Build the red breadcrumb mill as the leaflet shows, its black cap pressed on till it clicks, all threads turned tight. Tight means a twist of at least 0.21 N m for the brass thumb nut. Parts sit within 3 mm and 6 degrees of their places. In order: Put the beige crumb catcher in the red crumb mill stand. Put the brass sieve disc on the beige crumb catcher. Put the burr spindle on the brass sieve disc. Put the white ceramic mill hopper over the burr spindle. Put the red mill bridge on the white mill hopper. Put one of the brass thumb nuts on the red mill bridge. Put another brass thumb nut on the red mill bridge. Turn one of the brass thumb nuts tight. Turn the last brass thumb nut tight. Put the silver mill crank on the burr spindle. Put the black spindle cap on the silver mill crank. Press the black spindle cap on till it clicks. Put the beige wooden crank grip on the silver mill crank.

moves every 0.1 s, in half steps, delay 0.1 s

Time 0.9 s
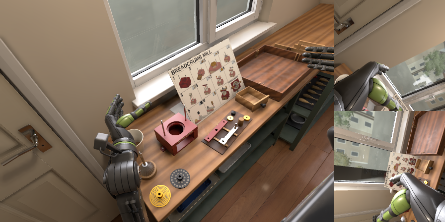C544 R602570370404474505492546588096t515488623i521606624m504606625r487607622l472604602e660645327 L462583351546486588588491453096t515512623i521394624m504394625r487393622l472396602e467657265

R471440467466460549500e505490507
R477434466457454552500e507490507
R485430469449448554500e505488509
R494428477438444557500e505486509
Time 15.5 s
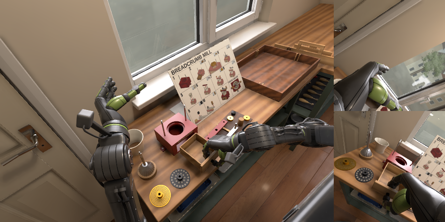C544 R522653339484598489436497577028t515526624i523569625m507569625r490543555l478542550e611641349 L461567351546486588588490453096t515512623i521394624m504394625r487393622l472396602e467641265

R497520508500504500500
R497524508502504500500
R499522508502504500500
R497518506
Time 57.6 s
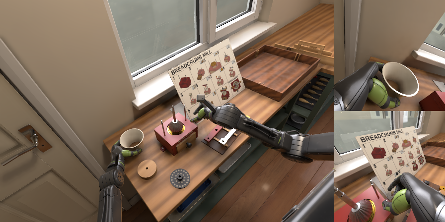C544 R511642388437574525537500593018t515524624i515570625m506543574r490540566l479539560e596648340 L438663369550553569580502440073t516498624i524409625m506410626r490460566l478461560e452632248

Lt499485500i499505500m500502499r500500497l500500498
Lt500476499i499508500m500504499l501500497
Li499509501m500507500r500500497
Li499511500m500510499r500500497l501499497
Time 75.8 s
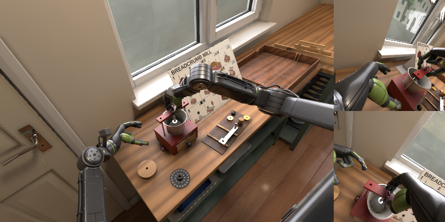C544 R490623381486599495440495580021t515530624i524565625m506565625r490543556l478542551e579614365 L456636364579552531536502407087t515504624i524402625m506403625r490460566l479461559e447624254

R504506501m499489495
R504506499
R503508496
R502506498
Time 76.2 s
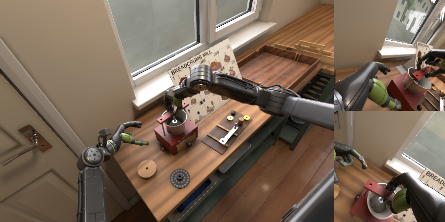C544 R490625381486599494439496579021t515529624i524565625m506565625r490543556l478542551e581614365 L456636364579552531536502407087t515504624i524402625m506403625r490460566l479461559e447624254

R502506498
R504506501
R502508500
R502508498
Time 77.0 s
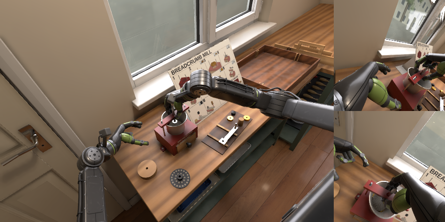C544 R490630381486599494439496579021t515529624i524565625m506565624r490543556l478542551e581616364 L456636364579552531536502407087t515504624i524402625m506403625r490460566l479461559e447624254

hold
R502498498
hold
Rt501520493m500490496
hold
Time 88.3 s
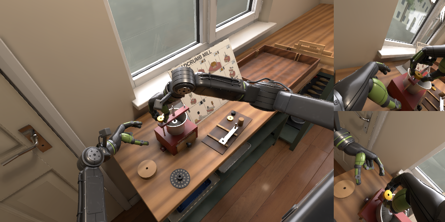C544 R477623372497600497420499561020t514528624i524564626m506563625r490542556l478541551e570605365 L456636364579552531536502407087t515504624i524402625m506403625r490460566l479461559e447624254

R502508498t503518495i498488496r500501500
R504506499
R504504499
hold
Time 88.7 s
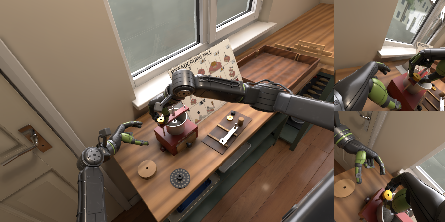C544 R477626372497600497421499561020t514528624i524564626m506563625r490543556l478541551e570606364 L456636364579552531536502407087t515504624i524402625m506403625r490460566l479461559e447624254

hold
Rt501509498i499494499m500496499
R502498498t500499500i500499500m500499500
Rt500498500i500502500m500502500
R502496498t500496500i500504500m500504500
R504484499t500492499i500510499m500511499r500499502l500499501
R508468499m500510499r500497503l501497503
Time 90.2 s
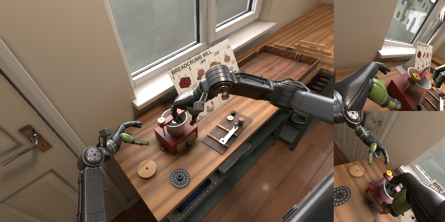C544 R503623364497600499412498548038t515520624i524574625m506574625r490540564l479539557e592611370 L456636364579552531536502407087t515504624i524402625m506403625r490460566l479461559e447624254

R593536529498474498500r500500502
R586540544500474500500
R578540555500474500500l501500501
R573540562500472498500
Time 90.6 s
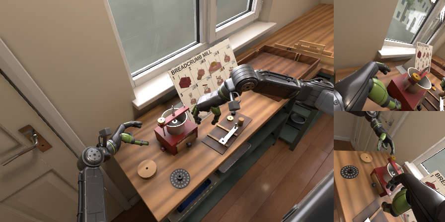C544 R523631370498600499405498531038t515520624i524574625m506574625r490540566l478539559e617613368 L456636364579552531536502407087t515504624i524402625m506403625r490460566l479461559e447624254

R569540564500472498500
R569540564502472500500
R571540564502472500500
R569538564502472500500
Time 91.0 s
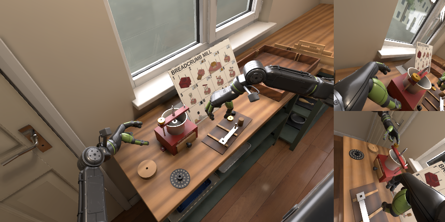C544 R538640384498600499401499510038t515520624i524574625m506574625r490540566l479539560e633612364 L456636364579552531536502407087t515504624i524402625m506403625r490460566l479461559e447624254

R565536559502474500500
R558532552502478498500
R543522537502482498500
R527514523502488500500
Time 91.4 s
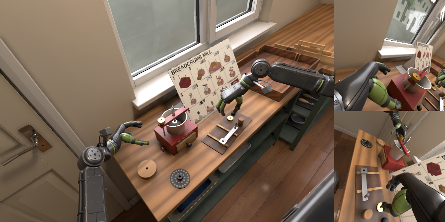C544 R553649397499600500400499491038t515520624i524574625m506574625r490540566l479539560e639611362 L456636364579552531536502407087t515504624i524402625m506403625r490460566l479461559e447624254

R513506510
hold
R500496498500500498500
hold
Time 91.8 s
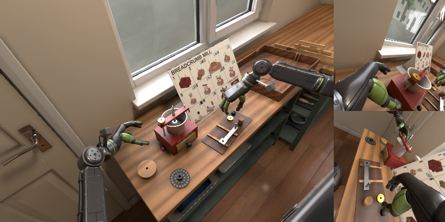C544 R556651401498600501401498486038t515520624i524574625m506574625r490540566l479539560e639611362 L456636364579552531536502407087t515504624i524402625m506403625r490460566l479461559e447624254

hold
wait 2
R498498498
R496498497
hold
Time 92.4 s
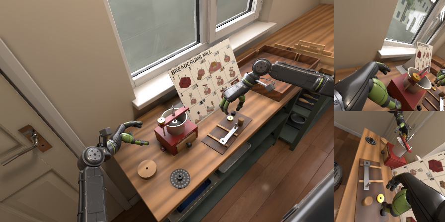C544 R556651401499600501401499486038t515520624i524574625m506574625r490540566l479539560e639611362 L456636364579552531536502407087t515504624i524402625m506403625r490460566l479461559e447624254

hold
hold
R500512498
R500528498
R500546498
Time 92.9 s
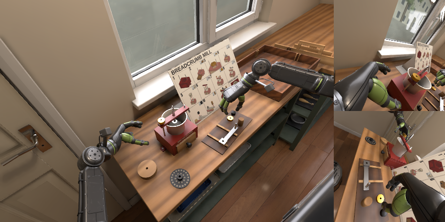C544 R556652401499600501401499486038t515520624i524574625m506574625r490540566l479539560e639611362 L456635364579552531536502407087t515504624i524402625m506403625r490460566l479461559e447624254

R500554500
R500546500
R500530498
R500516498
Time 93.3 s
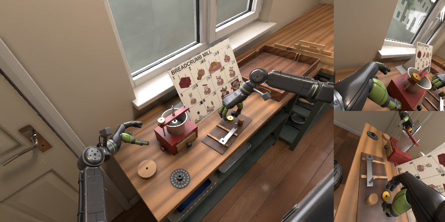C544 R555662401499600500401499486038t515520624i524574625m506574625r490540566l479539560e638615361 L456636364579552531536502407087t515504624i524402625m506403625r490460566l479461559e447624254

hold
hold
Rt500505500i500494500m500495500
Rt500511500i500488500m500489500
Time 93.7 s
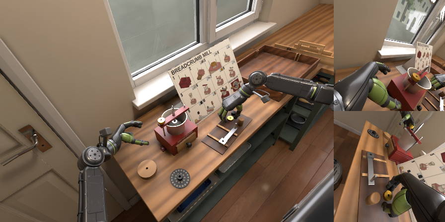C544 R555665401499600501401499486038t515520624i524573625m506574625r490540566l479539560e637616360 L456635364579552531536502407087t515504624i524402625m506403625r490460566l479461559e447624254

Rt500511500i500488500m500489500
Rt500505500i500494500m500495500
Rt501500500i499498499m501500500
Rt501507498i499496498m500498499r500500499l500500499
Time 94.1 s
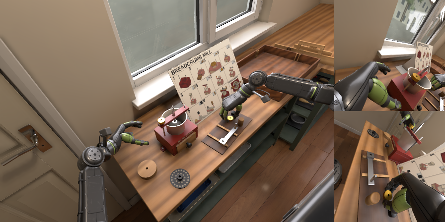C544 R555664401499600501401499486023t515527625i524564626m506565626r490540566l479539560e637616360 L456636364579552531536502407087t515504624i524402625m506403625r490460566l479461559e447624254

Rt502514496i499493498m500495498r500500497l500500497
Rt502518495i499491498m499493497
Rt502516495r500500497l501500497
Rt502516495i498489497m500492497r500500497l501501497
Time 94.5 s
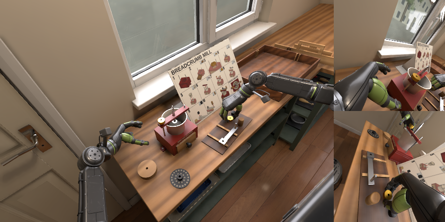C544 R555665401499600501401499486020t515529624i524564626m506564625r490540564l479539557e637616360 L456636364579552531536502407087t515504624i524402625m506403625r490460566l479461559e447624254

Rr500500497
Rr500500497l500500498
Rr500500497l500500498
hold
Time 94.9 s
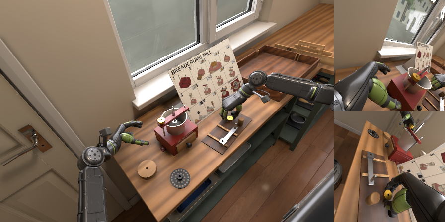C544 R555665401499600501401499486020t515529624i524564626m507564625r490540560l479540554e637616360 L456636364579552531536502407087t515504624i524402625m506403625r490460566l479461559e447624254

hold
Rr500501498l500501499
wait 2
R500482498r499501499l500501499
R499464496
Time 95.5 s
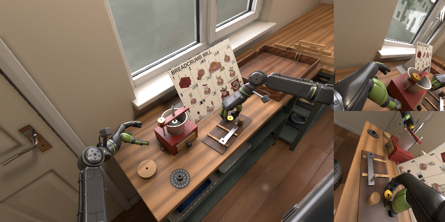C544 R555664401499600500401499486020t515529624i524564626m507564625r490541557l479541552e637616360 L456636364579552531536502407087t515504624i524402625m506403625r490460566l479461559e447624254

R489444490
R475434482r500502499
R456428469
R442430458
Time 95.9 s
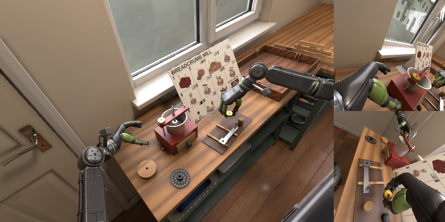C544 R552652399499600501401499486020t515529624i524564626m507564625r490542556l478541551e637613362 L456635364579552531536502407087t515504624i524402625m506403625r490460566l479461559e447624254

R434432457
R429434462e447488526
R426436472e435484528
R420438481e425482528
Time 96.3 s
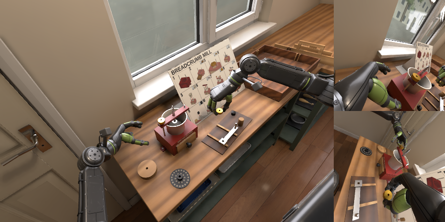C544 R537638390499600501401499486020t515529624i524564626m507564625r490543556l478541551e628611367 L456636364579552531536502407087t515504624i524402625m506403625r490460566l479461559e447624254

R418442493
R417444501
R414442504
R416448505
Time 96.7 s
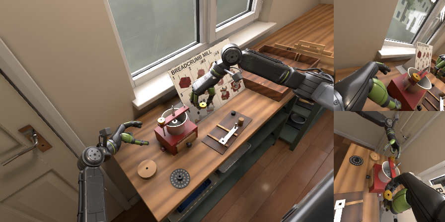C544 R518626389499600500401499486020t515529624i524564626m507564625r490543556l478541551e610606372 L456636364579552531536502407087t515504624i524402625m506403625r490460566l479461559e447625254

R424456506
R434470506
R461494504
R488516500
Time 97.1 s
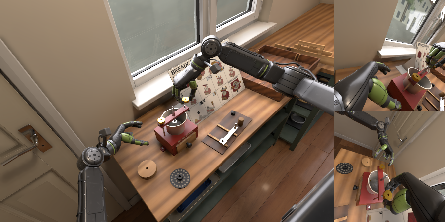C544 R502618391499600500401499486020t515529624i524564626m507564625r490543556l478541551e592600373 L456636364579552531536502407087t515504624i524402625m506403625r490460566l479461559e447624254

R504516501
R506504499
hold
hold
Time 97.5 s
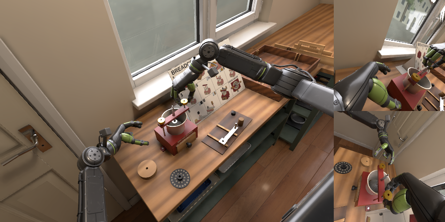C544 R502621391499600500401499486020t515529624i524564626m507564625r490543556l478541551e591601373 L456636364579552531536502407087t515504624i524402625m506403625r490460566l479461559e447625254

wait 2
R504498501
hold
R504498499
hold
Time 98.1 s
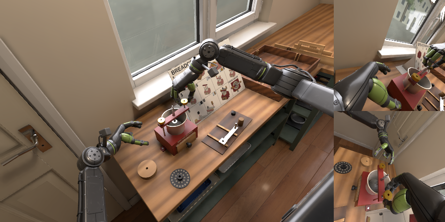C544 R502621391499600500401499486020t515529624i524564626m507564625r490543556l478541551e591601373 L456636364579552531536502407087t515504624i524402625m506403625r490460566l479461559e447624254

hold
hold
R502498498496500501500
R502498498491500503500
R500502498491500503500
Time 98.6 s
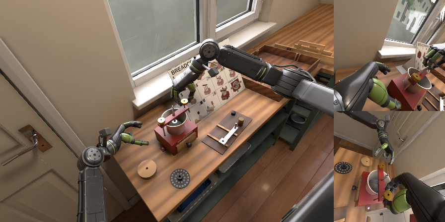C544 R502621391499600499401498486020t515529624i524564626m507564625r490543556l478541551e591601373 L456636364579552531536502407087t515504624i524402625m506403625r490460566l479461559e447624254

R500504498
R502506498498500500500
R502508498
R502510498
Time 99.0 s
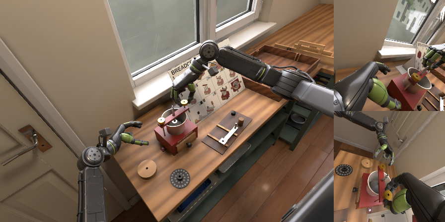C544 R502622391498600495401497486020t515529624i524564626m507564625r490543556l478541551e591602373 L456636364579552531536502407087t515504624i524402625m506403625r490460566l479461559e447625254

R502510498
R502508498
R502508498
hold
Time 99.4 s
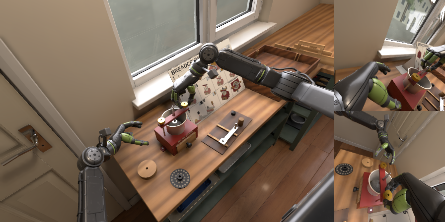C544 R502625391498600494401497486020t515529624i524564626m507564625r490543556l478541551e591603372 L456636364579552531536502407087t515504624i524402625m506403625r490460566l479461559e447625254

R502500498
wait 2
Rt501508498i499494498m500497499
Rt501500500i500499500m500499500
R502496498t500498500i500502500m500502500
R504494499t500496500i500504500m500504500
R504482499t500493500i500510499m500509500r500499502l500499501
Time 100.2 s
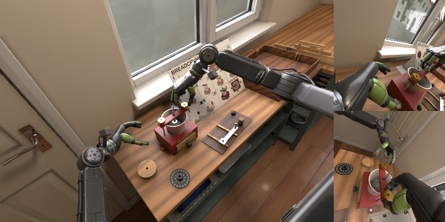C544 R502625391498600495401497486023t515527624i524565626m507565625r490543556l478541551e591604372 L456636364579552531536502407087t515504624i524402625m506403625r490460566l479461559e447625254

R504466501498502502500m500509500r500497503l501497503
R512458502491514503500t500497500i499505499m500505500r500499505l501498505
R522462504481528503500i499501500r500499503
R530478505473540504500i500499500r500500502l500500502
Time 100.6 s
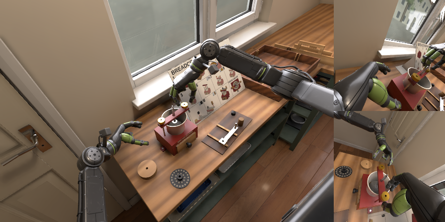C544 R503620391497600492401496490039t515520624i524574625m507574625r490541559l479539554e592602373 L456636364579552531536502407087t515504624i524402625m506403625r490460566l479461559e447624254

R534500503469546505500t500499500r500500502l500500502
R536508502468548507500r500500502
R536508502468548509500r500500502e560526493
R536508500468548511500r500500502l501500502
